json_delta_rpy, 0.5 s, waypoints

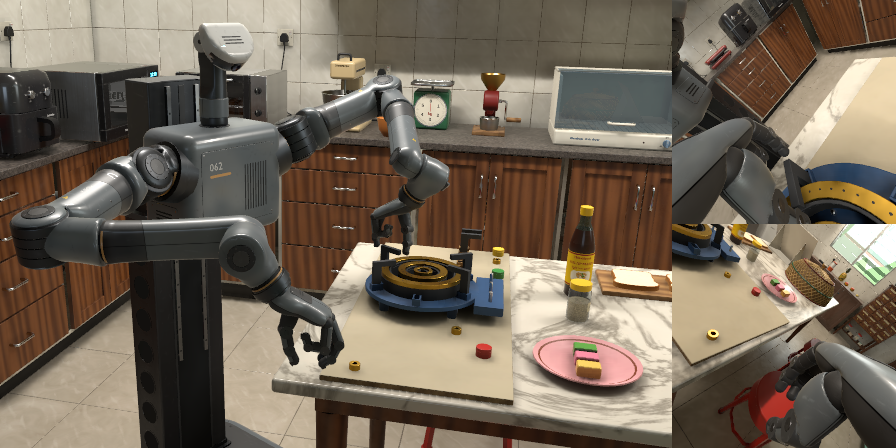R 564 -250 123, 0 0 -100, 71 70 0, 30, tips 17 23 123, 26 70 125, 6 70 124, -13 40 66. L 334 299 128, 1 0 -100, 99 11 1, 47, tips 17 -4 124, 27 -89 125, 6 -45 69, -13 -41 62. Base. Camera 1270 -1042 681, -61 74 -29, 77 64 2

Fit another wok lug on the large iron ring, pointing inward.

{"right": {"position": {"x": -0.2, "y": 0.0, "z": 0.2}, "grip": 0.32, "thumb": {"thumb_x": -0.1, "thumb_y": 0.0, "thumb_z": -0.1}, "index": {"index_x": 0.0, "index_y": -0.1, "index_z": 0.0}, "ring": {"ring_x": -0.2, "ring_y": 0.0, "ring_z": 0.1}}, "left": {"position": {"x": 4.6, "y": 55.2, "z": 21.6}, "rotation": {"roll": 0.2, "pitch": 0.2, "yaw": 4.6}, "grip": 0.59, "thumb": {"thumb_x": -0.3, "thumb_y": 7.1, "thumb_z": 0.0}, "index": {"index_x": 0.2, "index_y": -6.5, "index_z": 0.1}, "middle": {"middle_x": 0.0, "middle_y": 0.2, "middle_z": 5.1}, "ring": {"ring_x": 0.0, "ring_y": 0.7, "ring_z": 4.0}}}
